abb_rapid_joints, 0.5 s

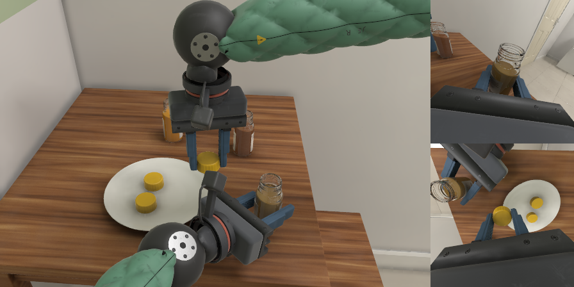R joints 106 42 -110 94 -79 80 -101, 845 -236 878, -1 0 -100, 51 86 0, 38. L joints 70 19 -86 94 132 -18 117, 741 -291 822, 0 -98 -17, -100 0 0, 41. Torso joints 519. Camera 472 75 1266, 61 -53 -59, -65 -76 1
T_ROB_R: MoveAbsJ [106.0,42.1,-110.0,93.7,-78.7,80.3,-100.6], vmax, fine, tool0;
T_ROB_R: g_MoveTo 37.7;
T_ROB_L: MoveAbsJ [69.9,19.3,-86.0,94.0,131.5,-17.7,117.2], vmax, fine, tool0;
T_ROB_L: g_MoveTo 41.2;
Set_torso [519.1];

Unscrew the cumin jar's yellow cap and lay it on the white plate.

T_ROB_R: MoveAbsJ [101.8,34.9,-114.2,83.0,-78.5,73.6,-47.5], vmax, fine, tool0;
T_ROB_R: g_MoveTo 27.8;
T_ROB_L: MoveAbsJ [70.1,19.3,-86.1,94.1,131.5,-17.5,117.3], vmax, fine, tool0;
T_ROB_L: g_MoveTo 1.3;
